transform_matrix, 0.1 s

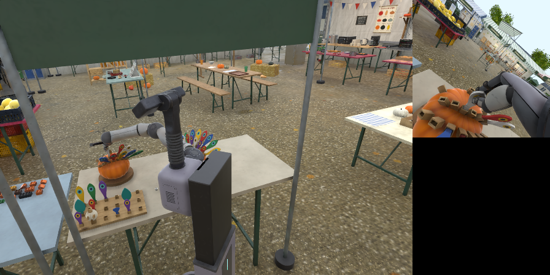R 733 -233 247, 35 -10 -93, 62 -71 32, 0, tips 11 32 104, 19 42 105, 5 44 105, -9 36 47. Base. Camera -431 710 936, 39 -81 -43, -91 -41 -5
matrix: 0.696 0.625 0.355 0.733 0.692 -0.714 -0.100 -0.233 0.191 0.315 -0.930 0.247; gripper: 0.000; thumb: 0.011 0.032 0.104; index: 0.019 0.042 0.105; middle: 0.005 0.044 0.105; ring: -0.009 0.036 0.047
base: 0.000 0.000 0.000

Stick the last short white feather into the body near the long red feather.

matrix: 0.680 0.646 0.347 0.733 0.710 -0.699 -0.090 -0.235 0.184 0.307 -0.934 0.239; thumb: 0.019 0.062 0.086; index: 0.015 0.025 0.096; middle: 0.003 0.029 0.095
